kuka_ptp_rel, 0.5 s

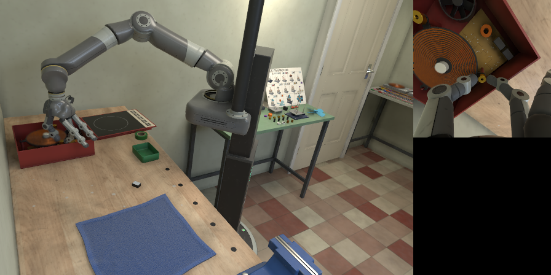R joints -10 61 44 75 -65 72 -144, 608 382 966, 0 0 -100, -100 -6 0, 19, tips 0 -22 174, 30 128 154, 0 20 177, -30 126 155. Torso joints 862. Base. Camera -201 1317 1615, 19 -87 -46, -96 -27 12

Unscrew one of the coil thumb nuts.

PTP_REL {A1 -9.64, A2 -5.58, A3 -18.21, A4 -0.27, A5 20.74, A6 -6.30, A7 49.15}
GRIP(20.3)
SET_thumb({thumb_x 0.0, thumb_y 1.9, thumb_z 2.2})
SET_middle({middle_x 0.0, middle_y 0.5, middle_z 1.0})
SET_torso({t1 -1.0})
